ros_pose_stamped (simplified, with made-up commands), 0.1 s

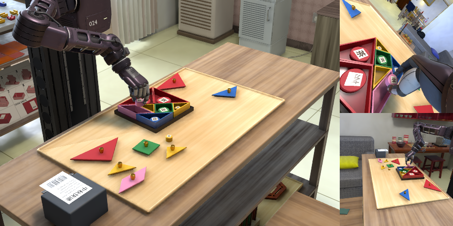R 438 -147 80, 1 0 -100, 99 14 1, 15, tips 13 20 105, 13 58 106, 5 37 56, -8 34 50, -18 34 46. Base. Camera 1377 -1167 838, -54 68 -51, 79 62 -1
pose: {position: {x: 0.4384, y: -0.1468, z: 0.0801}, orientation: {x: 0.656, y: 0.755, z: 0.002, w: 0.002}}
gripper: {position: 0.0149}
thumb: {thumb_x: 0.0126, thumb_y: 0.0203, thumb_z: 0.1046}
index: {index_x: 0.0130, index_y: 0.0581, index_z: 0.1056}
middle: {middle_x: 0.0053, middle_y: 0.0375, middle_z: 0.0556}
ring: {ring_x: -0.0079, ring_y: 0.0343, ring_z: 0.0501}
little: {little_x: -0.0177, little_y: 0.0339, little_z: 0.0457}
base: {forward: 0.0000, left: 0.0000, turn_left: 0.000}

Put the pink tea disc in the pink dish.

pose: {position: {x: 0.4242, y: -0.1525, z: 0.0719}, orientation: {x: 0.654, y: 0.757, z: -0.001, w: -0.001}}
gripper: {position: 0.0001}
thumb: {thumb_x: 0.0135, thumb_y: 0.0272, thumb_z: 0.1029}
index: {index_x: 0.0135, index_y: 0.0504, index_z: 0.1036}
middle: {middle_x: 0.0053, middle_y: 0.0375, middle_z: 0.0555}
ring: {ring_x: -0.0080, ring_y: 0.0345, ring_z: 0.0498}
little: {little_x: -0.0174, little_y: 0.0340, little_z: 0.0458}
base: {forward: 0.0001, left: 0.0000, turn_left: 0.000}
